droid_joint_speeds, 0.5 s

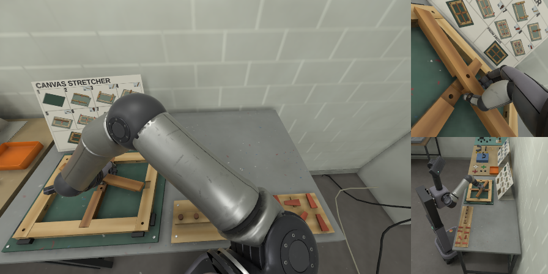R joints 121 -7 34 87 -88 -54 129, 561 13 45, 8 5 -100, 76 -65 3, 22, tips 21 22 104, 15 58 105, 3 55 105, -10 51 101. Torso joints 774. Base. Head -43 48. Camera 109 -55 587, 49 -46 -74, -68 -73 0

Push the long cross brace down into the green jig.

[0.01, -0.17, 0.01, 0.04, -0.11, -0.19, 0.25, 0.90, -0.008, -0.001, 0.001, -0.001, -0.003, -0.003, 0.000, 0.000, 0.000, 0.000, 0.000, 0.000, 0.001, 0.000, 0.000, 0.000, 0.00, 0.00]
